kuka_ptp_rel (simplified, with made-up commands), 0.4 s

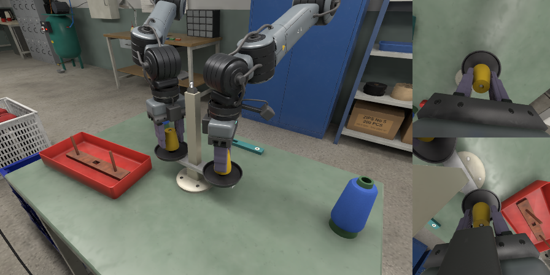R joints 28 -1 -27 50 -42 -72 4, 508 -68 845, -1 0 -100, 87 -48 0, 45. L joints 25 -5 -16 52 -13 -77 -49, 535 100 845, 0 0 -100, 98 19 0, 36. Torso joints 616. Base. Camera 929 255 1171, -76 -38 -52, -45 90 -1

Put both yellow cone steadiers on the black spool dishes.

R: PTP_REL {A1 -0.05, A2 0.08, A3 0.09, A4 0.11, A5 -0.10, A6 -0.06, A7 0.00}
R: GRIP(60.4)
L: PTP_REL {A1 0.13, A2 -0.07, A3 -0.06, A4 -0.28, A5 0.06, A6 0.14, A7 0.01}
L: GRIP(60.4)
